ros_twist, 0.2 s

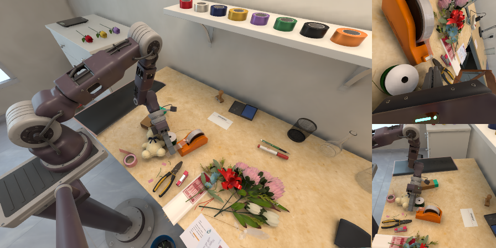R 381 -150 48, -24 -69 -68, -34 -60 73, 2. Camera 169 -410 632, 49 41 -77, 65 -76 0

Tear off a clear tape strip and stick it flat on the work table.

twist: {linear: {x: 0.001, y: -0.005, z: -0.035}, angular: {x: 0.12, y: -0.29, z: 0.23}}
gripper: {position: 0.000}
